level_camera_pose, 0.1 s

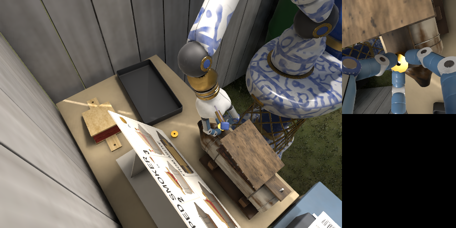R 143 559 328, 38 92 -11, -89 39 25, 15, tips 0 -11 143, 15 9 146, -16 9 146. Base. Camera 719, -1 83 55, 100 1 0
R536640332538592489411539525015t500500500i500500500m500500500 B500500500

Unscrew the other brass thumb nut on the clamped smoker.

R536640332536593503407536493000t500508495i485491491m517492491
